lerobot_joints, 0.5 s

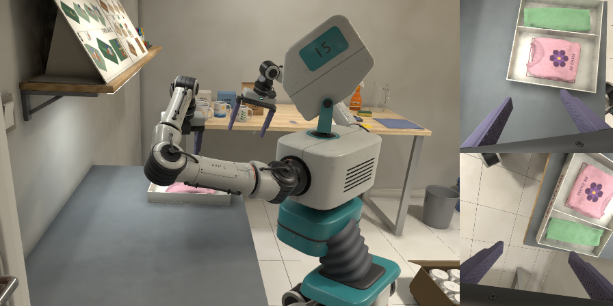R joints 116 33 -82 95 103 -97 -81, 482 -110 201, 27 10 -96, 51 82 24, 128. L joints 120 65 -84 111 108 -100 23, 421 277 184, 26 -13 -96, -46 -89 -1, 94. Torso joints 194. Base. Camera -525 1029 632, 65 -68 -33, -71 -70 5
{"right_j1.pos": 116.4, "right_j2.pos": 32.7, "right_j3.pos": -81.8, "right_j4.pos": 95.2, "right_j5.pos": 102.8, "right_j6.pos": -97.4, "right_j7.pos": -81.2, "right_grip.pos": 100, "left_j1.pos": 120.1, "left_j2.pos": 64.7, "left_j3.pos": -84.0, "left_j4.pos": 111.1, "left_j5.pos": 108.2, "left_j6.pos": -100.1, "left_j7.pos": 23.5, "left_grip.pos": 74, "t1.pos": 193.7, "forward.pos": 0.0, "left.pos": 0.0, "turn_left.pos": 0.0}

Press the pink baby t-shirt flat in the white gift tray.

{"right_j1.pos": 116.4, "right_j2.pos": 32.6, "right_j3.pos": -81.7, "right_j4.pos": 95.1, "right_j5.pos": 102.8, "right_j6.pos": -97.5, "right_j7.pos": -81.3, "right_grip.pos": 100, "left_j1.pos": 115.1, "left_j2.pos": 54.0, "left_j3.pos": -89.4, "left_j4.pos": 105.6, "left_j5.pos": 106.6, "left_j6.pos": -96.4, "left_j7.pos": 20.0, "left_grip.pos": 23, "t1.pos": 193.1, "forward.pos": 0.0, "left.pos": 0.0, "turn_left.pos": 0.0}
